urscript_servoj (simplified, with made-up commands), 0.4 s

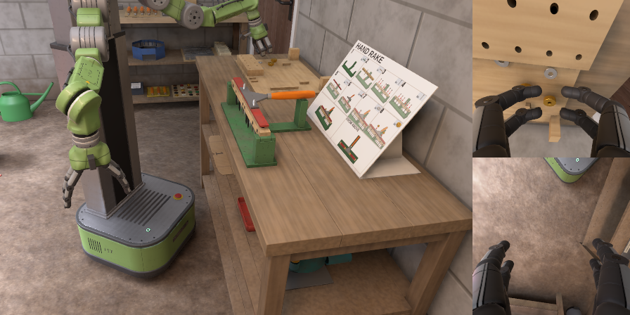R joints 55 -22 74 37 146 108 42, 307 -521 786, 0 0 -100, 67 74 0, 126, tips 18 -74 147, 18 74 147, -18 74 147, -18 -74 147. L joints 58 -14 61 54 36 -98 -78, 367 609 852, 27 23 -93, -65 76 0, 26, tips 18 21 131, 18 -21 131, -18 -21 130, -18 21 131. Torso joints 725. Base. Camera 916 -1105 1399, -31 79 -54, 92 39 4
right: servoj([0.9593, -0.3905, 1.2980, 0.6428, 2.5405, 1.8837, 0.7406])
right: rq_move(0)
right: set_thumb([0.018, -0.074, 0.147])
right: set_index([0.018, 0.074, 0.147])
right: set_middle([-0.018, 0.074, 0.147])
right: set_ring([-0.018, -0.074, 0.147])
left: servoj([1.0195, -0.2379, 1.0639, 0.9487, 0.6358, -1.7099, -1.3575])
left: rq_move(203)
left: set_thumb([0.018, 0.021, 0.131])
left: set_index([0.018, -0.021, 0.131])
left: set_middle([-0.018, -0.021, 0.130])
left: set_ring([-0.018, 0.021, 0.131])
set_torso([0.725])
set_base([0.000, 0.000, 0.0000])

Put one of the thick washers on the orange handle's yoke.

right: servoj([0.9591, -0.3895, 1.2974, 0.6420, 2.5407, 1.8838, 0.7406])
left: servoj([1.0284, -0.2799, 1.0465, 0.9978, 0.6237, -1.6322, -1.4018])
left: rq_move(202)
left: set_thumb([0.018, 0.021, 0.130])
left: set_middle([-0.018, -0.021, 0.131])
set_base([0.000, 0.000, 0.0002])
